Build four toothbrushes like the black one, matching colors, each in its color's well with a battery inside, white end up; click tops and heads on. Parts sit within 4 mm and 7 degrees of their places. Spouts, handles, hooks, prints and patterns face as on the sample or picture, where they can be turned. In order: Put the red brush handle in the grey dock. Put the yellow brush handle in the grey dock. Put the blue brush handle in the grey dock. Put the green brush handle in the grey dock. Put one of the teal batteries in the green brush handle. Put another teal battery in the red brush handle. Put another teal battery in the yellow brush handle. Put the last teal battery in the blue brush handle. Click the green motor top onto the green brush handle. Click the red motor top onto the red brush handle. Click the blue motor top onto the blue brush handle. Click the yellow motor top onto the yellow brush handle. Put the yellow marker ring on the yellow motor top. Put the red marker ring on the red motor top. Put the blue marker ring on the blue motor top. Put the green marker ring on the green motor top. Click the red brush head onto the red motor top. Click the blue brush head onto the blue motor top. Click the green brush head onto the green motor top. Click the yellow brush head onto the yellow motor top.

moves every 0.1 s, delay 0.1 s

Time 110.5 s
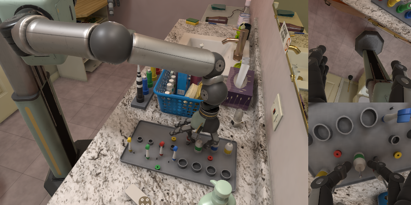C540 R544652379496600502412496548029t500475645i523602629m500522646r477603629e475553371 L451579527500600500506500400126t500576645i523426647m500426647r477426647e414509594

R498499500t500504500m500496500
Rt500504500m500496500
Rt500504500m500496500
R499498501t500504499m500493498r500499501
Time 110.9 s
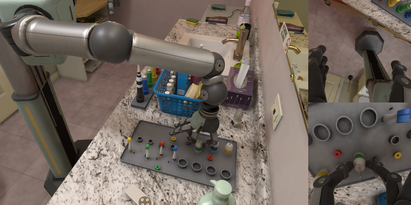C540 R543651379496600502412496548021t500480645i523602629m500518646r477603629e475553371 L451579527500600500506500400126t500576645i523426647m500426647r477426647e414509594

R499491501t500515494i500496504m500476489r500495504
R499481501t500526487i500494505m500462477r500494505
R499467500t500530484i500494505m500459473r500494505
R498455501t500530484i500494505m500459473r500494505
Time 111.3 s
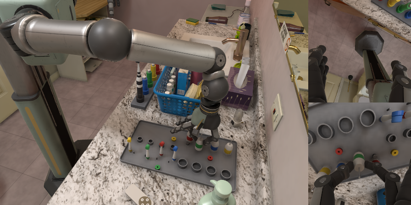C540 R544646379496600502412496548016t500481644i523598633m500515645r477598633e475551370 L451579527500600500506500400126t500576645i523426647m500426647r477426647e414509594

R497445504i500494505r500494505
R495441508i500493505r500493505
R491446517r500493504
R486456528r500494504e491469508
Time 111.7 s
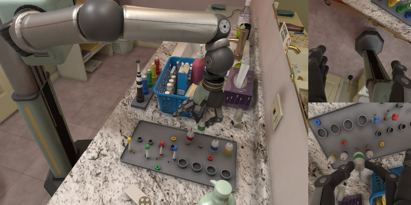C540 R542623381497600502412496548016t500482644i523591639m500515645r477591639e472540371 L451579527500600500506500400126t500576645i523426647m500426647r477426647e414509594

R480467539i500496502r500494504e489469507
R475475548i500496503r500494503e489473506
R472481554i500495503r500497501e492478508
R472483556e493479511
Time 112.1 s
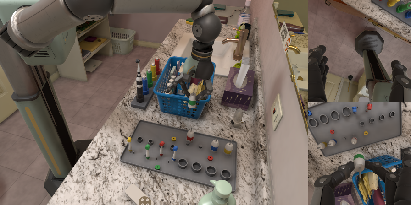C540 R534610399497600501412497548016t500482644i523587641m500515645r477583643e467527372 L451579527500600500506500400126t500576645i523426647m500426647r477426647e414509594

R472484555i500501499r500497501e496483513
R472484555i500500499r500495502e497483517
R472484555i500499500e498482520
R473483555i500497502e500485522
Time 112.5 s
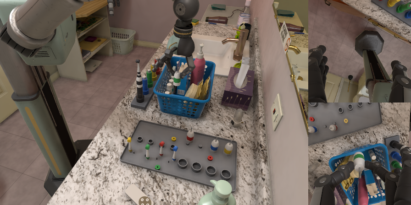C540 R522603423497600501412497548016t500482644i523584642m500515645r477579644e464519377 L451579527500600500506500400126t500576645i523426647m500426647r477426647e414509593

R472484555i500495502e502488523
R472484554e500486527
R473484554i500498501e497483531
R473484555i500498501e498486532
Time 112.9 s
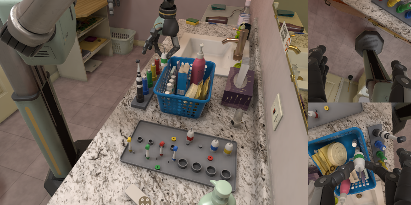C540 R510596447497600501412496548016t500482644i523579645m500515645r477578645e464512387 L451579527500600500506500400126t500576645i523426647m500426647r477426647e414509593

R473486553e502492532
R475491550e503496531
R479503541e506501526
R483515531
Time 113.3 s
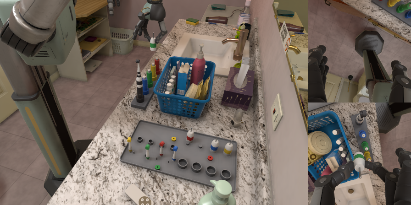C540 R499592470496600501412496548016t500482644i523578645m500515645r477578645e463507402 L451579528500600500506500400126t500576645i523426647m500426647r477426647e414509593

R489531520
R493545511
R496550503
R498547499
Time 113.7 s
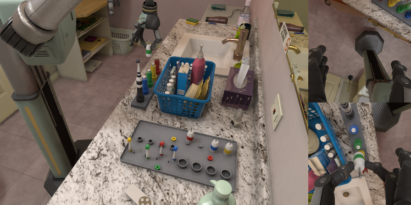C540 R495608478496600501412496548016t500482644i523578645m500515645r477578645e470513408 L451579528500600500506500400126t500576645i523426647m500426647r477426647e414509593

R499536498
R498523499
R498511499
hold
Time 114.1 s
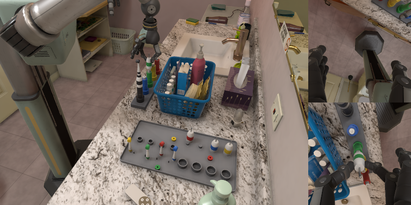C540 R495621478496600502412496548016t500482644i523578645m500515645r477578645e476522409 L451579528500600500506500400126t500576645i523426647m500426647r477426647e414509593

hold
hold
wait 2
R499499498
R499499497
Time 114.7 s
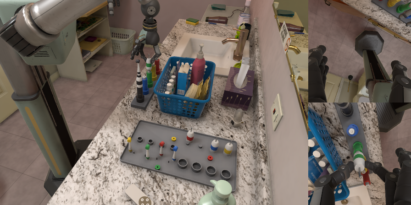C540 R495622478496600502412496548016t500482644i523578645m500515645r477578645e476523409 L451579528500600500506500400126t500576645i523426647m500426647r477426647e414509593

hold
hold
hold
R499501499501501499500
R499503499
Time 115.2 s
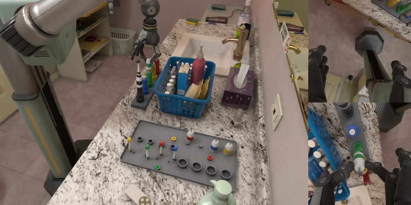C540 R495622478496600502412496548016t500482644i523578645m500515645r477578645e476523409 L451579528500600500506500400126t500576645i523426647m500426647r477426647e414509593

R499504499
R499504499
R499507499
R499509498
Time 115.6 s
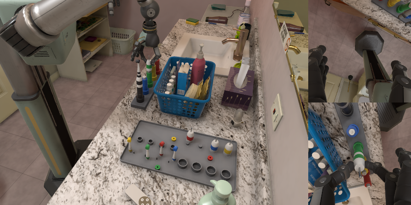C540 R495624478497600503413496549016t500482644i523578645m500515645r477578645e477524408 L451579528500600500506500400126t500576645i523426647m500426647r477426647e414509593

R499509498
R499508499
R498510499
R498513498
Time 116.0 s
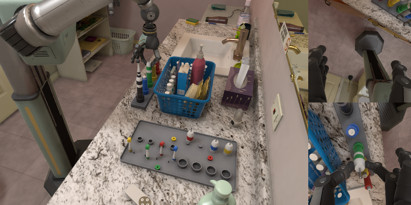C540 R495626478497600503413496549016t500482643i523578645m500516645r477578645e478526408 L451579528501600500506500400126t500576645i523426647m500426647r477426647e414509594

R499516498
R499517497
R499517497
R499516497
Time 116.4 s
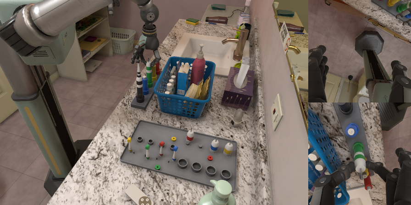C540 R495627478498600504413496549016t500484642i523578645m500517644r477578645e478526408 L451579528501600500506500400126t500576645i523426647m500426647r477426647e414509593

R498511497
R498505497
R498501498
R498497498
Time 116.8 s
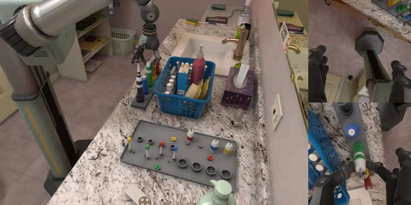C540 R496627478497600503413496549016t500484642i523578645m500517644r477578645e478526408 L451579528500600500507500400126t500576645i523426647m500426647r477426647e414509593

R498495498
R498495499
R498496499
hold
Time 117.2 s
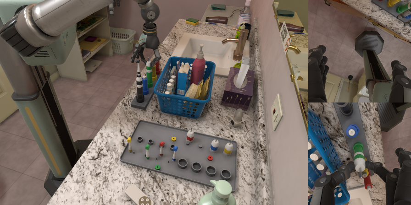C540 R495626478497600503413496549016t500483643i523578645m500516645r477578645e477526408 L451579528500600500506500400126t500576645i523426647m500426647r477426647e414509593

hold
hold
R499501499t500515494m500476490
R499503499t500501500m500499500
Rt500499500m500501500
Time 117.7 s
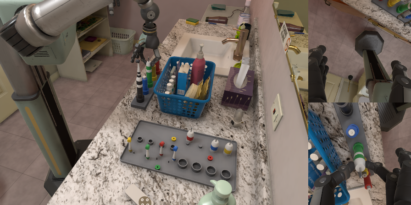C540 R495626478497600503413496549017t500483643i523578645m500517645r477578645e477526408 L451579528500600500506500400126t500576645i523426647m500426647r477426647e414509593

hold
Rt500499499
Rm500500499
Rt500496500m500503500
Rt500496500m500504500
R499499499t500497500m500503500
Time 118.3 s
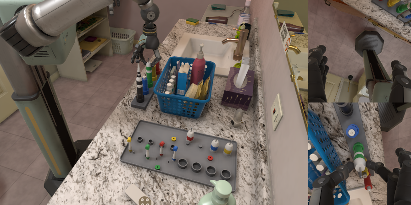C540 R495626478497600503413496549022t500480643i523578645m500520645r477578645e478526408 L451579528500600500506500400126t500576645i523426647m500426647r477426647e414509593

R499497499i500508496m500502500r500508496
R499491499t500497501i500514492m500502501r500514493
R499484499i500514492m500502501r500514492
R499473499t500497501i500513491m500502501r500513491
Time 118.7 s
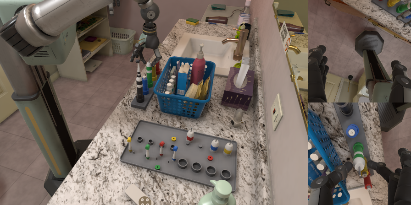C540 R495625478497600503413496549029t500476643i523584642m500523646r477585642e477525408 L451579528500600500506500400126t500576645i523426647m500426647r477426647e414509593

R499463499i500512492r500511491
R499458499t500498501i500510493m500501500r500509493e486477498
R499459499m500501500e485478499
R499468500r500503498e488484500
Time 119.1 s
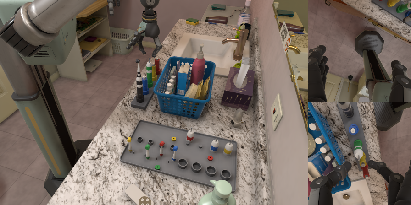C540 R495611478497600503413496549033t500474644i523600631m500525646r477600631e473518406 L451579528500600500506500400126t500576645i523426647m500426647r477426647e414509594

R499479499i500501499
R499489499i500502498
hold
hold
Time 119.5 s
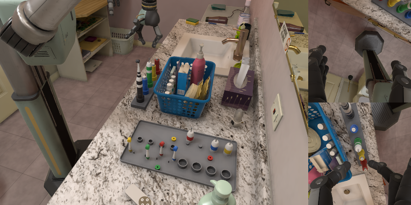C540 R495600478497600503413496549035t500473645i523601631m500525646r477603629e469512406 L451579528500600500506500400126t500576645i523426647m500426647r477426647e414509593

Ri500503497
hold
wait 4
B498498504
B495492516
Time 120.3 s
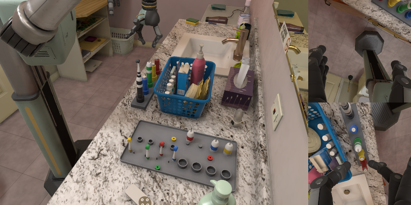C540 R495601478497600503413496549035t500473645i523601631m500525646r477603629e469512407 L451579528500600500507500400126t500576645i523426647m500426647r477426647e414509593

R498500498 B490484533
B485477548
B481471559
B479468565
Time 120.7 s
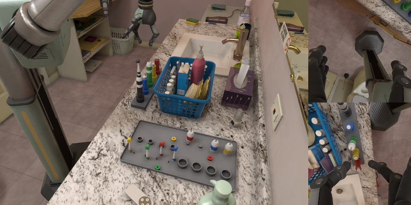C540 R490601483496600502408496539035t500473645i523601631m500525646r477603629e471513408 L440579528500600500517500402126t500576645i523426647m500426647r477426647e399509590

B479467568
B481469563
B483473555
B487480542
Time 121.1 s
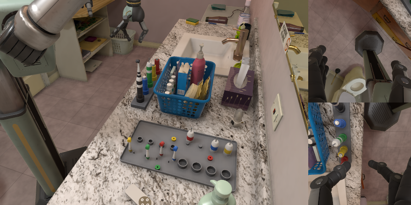C540 R477601489496600502402496520035t500473645i523601631m500525646r477603629e474513413 L420579523501600500536500407126t500576645i523426647m500426647r477426647e368509577

B492488526
hold
hold
hold
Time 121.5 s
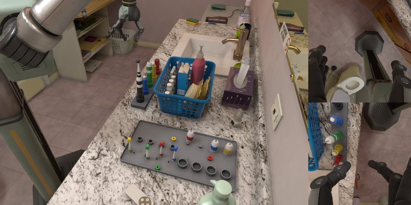C540 R474601490496600501401496514035t500473645i523601631m500525646r477603629e475513415 L415579521501600500542500409126t500576645i523426647m500426647r477426647e356509569

hold
hold
hold
hold
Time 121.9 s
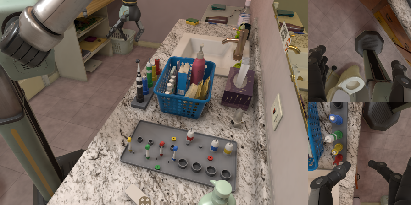C540 R474601491496600501401496514035t500473645i523601631m500525646r477603629e475513415 L415579522500600500542500409126t500576645i523426647m500426647r477426647e356509569

hold
hold
R500491498
R502482495
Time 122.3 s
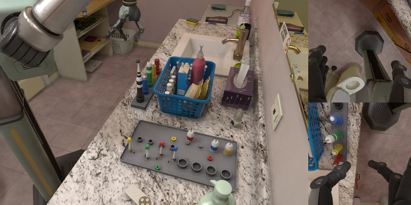C540 R474601491496600501401496514035t500473645i523601631m500525646r477603629e475513415 L415579521500600500542500409126t500576645i523426647m500426647r477426647e356509569

R508479488
R515481479500501500500e493487482
R526491467e495488473
R534502458500502500500e502497467
